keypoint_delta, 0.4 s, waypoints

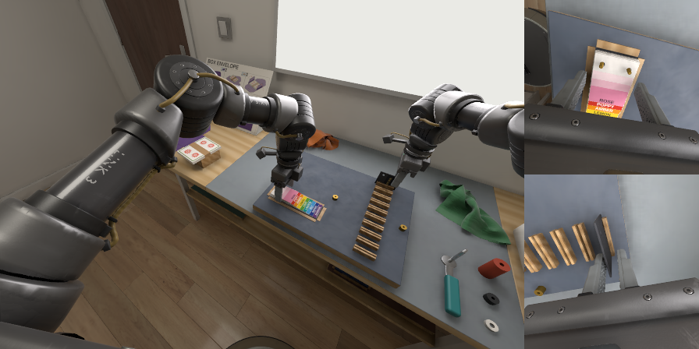R 459 489 478, 0 100 0, 56 0 83, 18. L 75 497 445, 0 100 0, 56 0 83, 71. Base. Camera 1351, 0 69 72, 100 0 0

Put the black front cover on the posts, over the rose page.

R500500500509500515490500485 L500500500 B500500500
